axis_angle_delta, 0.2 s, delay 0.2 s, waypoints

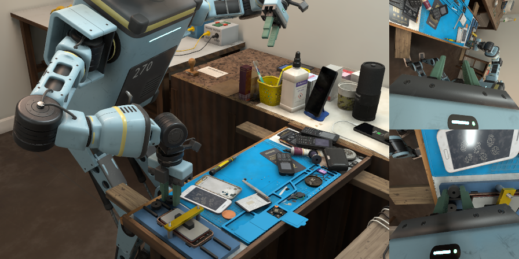R 381 -315 790, -1 0 -100, 100 -9 -1, 27. L 412 225 1089, 9 -72 -69, -14 -70 70, 41. Base. Camera 945 -1145 1535, -45 76 -47, 86 51 0

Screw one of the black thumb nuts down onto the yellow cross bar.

right position: 0.3 -0.1 3.2; rotation: 0.59 -0.77 -0.25 0.6; gripper: 2.5
left position: 0.0 0.0 0.0; rotation: -0.07 0.98 -0.20 0.5
base: 0.0 0.0 0.0
